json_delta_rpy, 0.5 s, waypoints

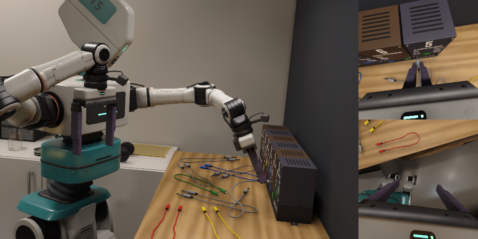R 280 -220 244, 0 0 -100, 0 -100 0, 128. L 635 235 108, 41 18 -90, 40 -91 0, 13. Base. Camera 1070 -1148 552, -48 86 -18, 87 50 6

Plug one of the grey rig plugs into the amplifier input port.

{"right": {"position": {"x": -0.3, "y": -0.8, "z": 0.1}}, "left": {"position": {"x": 33.2, "y": 14.4, "z": 0.0}, "rotation": {"roll": 0.0, "pitch": 0.2, "yaw": 0.2}, "grip": 0.00}}
